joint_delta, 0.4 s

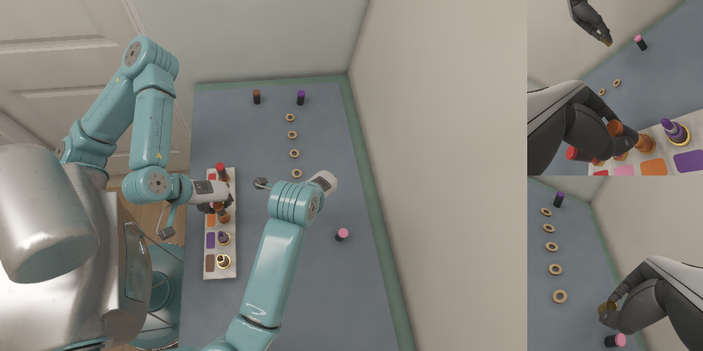R joints 122 12 -82 68 -98 73 -151, 660 1 153, 0 0 -100, 87 50 1, 5, tips 16 32 124, 15 60 125, 7 44 63. L joints 141 21 -91 127 89 -95 114, 431 50 117, 0 0 -100, -99 -16 0, 10, tips 17 -29 124, 15 -62 125, 6 -45 62. Torso joints 147. Base. Camera 501 -217 799, 8 43 -90, 97 -24 -3

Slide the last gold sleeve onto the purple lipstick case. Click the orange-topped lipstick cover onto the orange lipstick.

R500500500500500500500495t500514496i503485495m500501500 L505499492501501507502490t500485495i503515495m500500501 B500500500
